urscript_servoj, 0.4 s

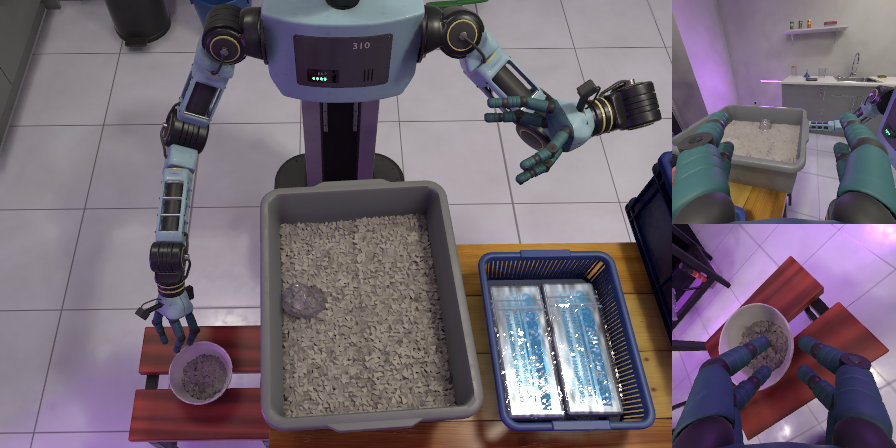R joints 8 29 -6 77 -153 50 -48, 557 -391 567, 56 -4 -83, -56 -76 -34, 29, tips 19 -23 131, 19 23 131, -19 23 131, -19 -23 131. L joints 35 44 21 104 -57 91 -122, 424 264 1137, 24 -97 -7, -97 -24 -3, 112, tips 19 66 131, 19 -66 131, -19 -66 131, -19 66 131. Torso joints 553. Camera 1027 -25 1921, -50 1 -87, 1 100 0
servoj([0.1448, 0.5002, -0.1075, 1.3483, -2.6693, 0.8754, -0.8440]) # right
rq_move(189) # right
set_thumb([0.019, -0.023, 0.131]) # right
set_index([0.019, 0.023, 0.131]) # right
set_middle([-0.019, 0.023, 0.131]) # right
set_ring([-0.019, -0.023, 0.131]) # right
servoj([0.6168, 0.7659, 0.3660, 1.8230, -0.9884, 1.5863, -2.1266]) # left
rq_move(0) # left
set_thumb([0.019, 0.066, 0.131]) # left
set_index([0.019, -0.066, 0.131]) # left
set_middle([-0.019, -0.066, 0.131]) # left
set_ring([-0.019, 0.066, 0.131]) # left
set_torso([0.553])

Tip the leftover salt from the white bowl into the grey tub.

servoj([0.2079, 0.4591, -0.1489, 1.1590, -2.6603, 0.7511, -0.8979]) # right
rq_move(188) # right
set_thumb([0.019, -0.023, 0.132]) # right
set_index([0.019, 0.023, 0.132]) # right
set_middle([-0.019, 0.023, 0.132]) # right
set_ring([-0.019, -0.023, 0.132]) # right
